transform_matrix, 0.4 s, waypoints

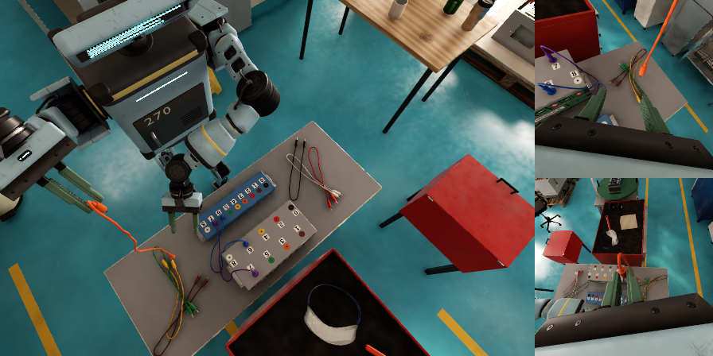R 444 -258 704, 68 17 -71, 27 -96 2, 11. L 424 -197 250, 53 -47 -71, -66 -75 0, 60. Base. Camera 734 -132 1149, -29 26 -92, 63 77 2
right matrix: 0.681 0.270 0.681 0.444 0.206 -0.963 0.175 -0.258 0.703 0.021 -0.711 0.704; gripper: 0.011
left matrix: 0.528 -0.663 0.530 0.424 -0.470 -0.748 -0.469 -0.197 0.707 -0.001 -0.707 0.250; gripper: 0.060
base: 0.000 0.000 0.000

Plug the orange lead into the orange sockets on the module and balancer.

right gripper: 0.000
